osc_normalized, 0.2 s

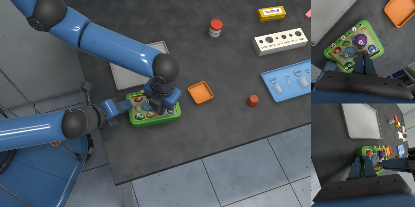R 442 170 37, 36 69 -63, 58 36 73, 16. L 547 197 50, 0 0 -100, 97 -24 0, 8. Camera 651 -261 1004, -12 44 -89, 95 32 4

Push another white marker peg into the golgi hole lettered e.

[0.000, 0.000, 0.000, 0.000, 0.000, 0.000, 0.70, 0.001, 0.000, -0.027, 0.000, 0.000, 0.000, 0.88]
